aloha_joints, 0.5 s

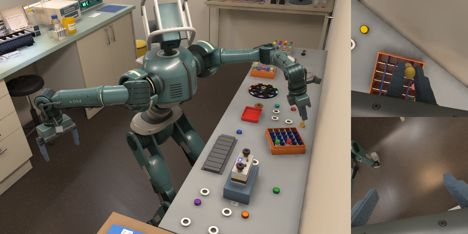R joints 121 27 69 110 62 86 40, 57 -590 192, 0 0 -100, 0 -100 0, 110. L joints 99 29 -88 74 77 -99 88, 594 210 163, 22 23 -95, 71 -70 -1, 17. Torso joints 343. Base. Camera 1019 -932 915, -60 58 -55, 72 70 -5
[1.734, 0.505, -1.540, 1.298, 1.347, -1.719, 1.544, 0.15, 2.114, 0.464, 1.211, 1.915, 1.087, 1.495, 0.693, 1.00, 0.343, 0.000, 0.000, 0.000]

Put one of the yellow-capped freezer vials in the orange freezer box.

[1.734, 0.508, -1.539, 1.301, 1.348, -1.719, 1.544, 0.11, 2.115, 0.462, 1.209, 1.918, 1.087, 1.495, 0.691, 1.00, 0.343, 0.002, -0.020, -0.019]
